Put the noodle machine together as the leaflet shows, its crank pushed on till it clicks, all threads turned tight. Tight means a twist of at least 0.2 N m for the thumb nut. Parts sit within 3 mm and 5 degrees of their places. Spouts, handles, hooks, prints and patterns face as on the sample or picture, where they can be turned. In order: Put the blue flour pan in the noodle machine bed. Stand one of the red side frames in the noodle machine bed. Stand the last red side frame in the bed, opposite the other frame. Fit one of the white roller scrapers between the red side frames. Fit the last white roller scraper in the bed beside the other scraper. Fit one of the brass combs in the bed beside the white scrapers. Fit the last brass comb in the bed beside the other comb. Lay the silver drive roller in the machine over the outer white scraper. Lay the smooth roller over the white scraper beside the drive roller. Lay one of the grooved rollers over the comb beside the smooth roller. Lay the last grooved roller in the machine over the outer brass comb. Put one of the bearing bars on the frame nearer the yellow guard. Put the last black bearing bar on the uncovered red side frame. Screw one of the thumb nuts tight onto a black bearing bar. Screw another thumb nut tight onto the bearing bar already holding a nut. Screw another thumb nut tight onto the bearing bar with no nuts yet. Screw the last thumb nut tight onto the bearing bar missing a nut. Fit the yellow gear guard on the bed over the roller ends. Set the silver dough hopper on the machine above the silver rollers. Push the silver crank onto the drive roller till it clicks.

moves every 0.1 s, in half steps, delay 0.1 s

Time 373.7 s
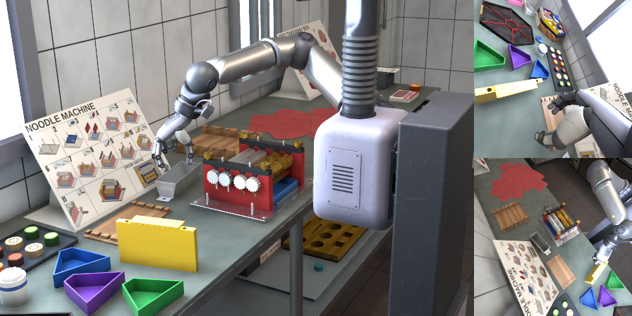C520 R461626587517599502402517488041t512513604i520565605m506566605r491534555e534575637

R481508454502450496500
R481508456502450496500
R481508456502448498500
R481510458502448498500
R481510458502448498500e459532476
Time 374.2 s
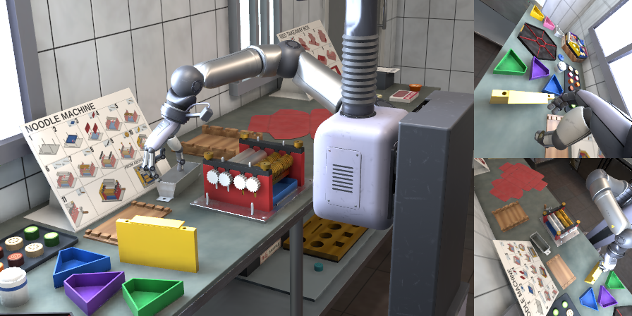C520 R457627578518598509413520456041t512513604i520565605m506566605r491534555e526579633

R482512460502448498500
R484514462502450496500
R484514462504450498500
R486518463504450498500
R486520465504448498500
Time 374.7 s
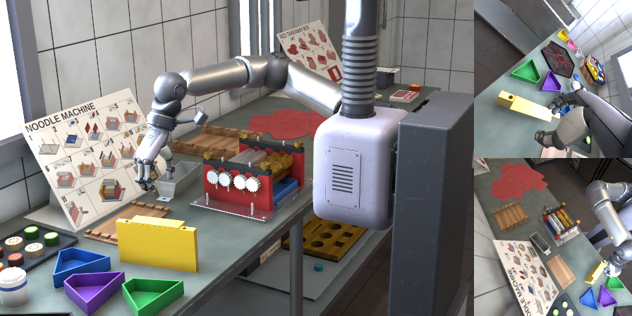C520 R453630571515597516434522428041t512513604i520565605m506566605r491534555e518585628

R489526469504448498500
R491528473504452498500e469534469
R494528481504460500500
R497524488502470500500
R499516494502480500500
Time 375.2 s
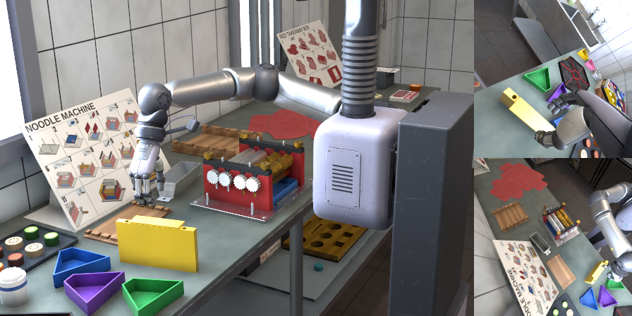C520 R450635565510597523462525411041t512513604i520565605m506566605r491534555e512590621

hold
R502502498
hold
hold
hold
hold
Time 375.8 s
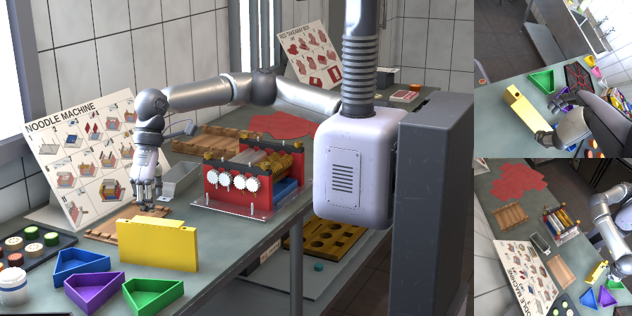C520 R450637565508597525470526408041t512513604i520565605m506566605r491534555e511592620

R502500500
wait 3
R502520500
R502540502
R502556502
R502560502
R502554500
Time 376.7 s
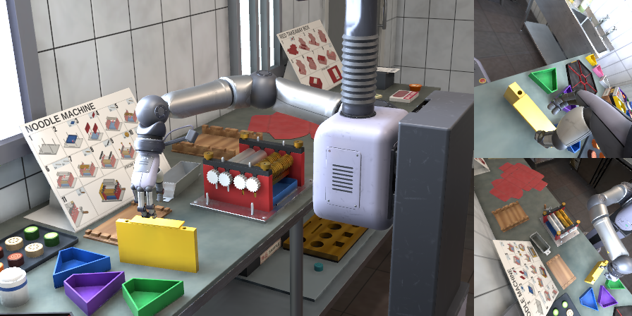C520 R450642565508597525470526408041t512513604i520565605m506566605r491534555e511594621

R502546500
R502530498
hold
hold
hold
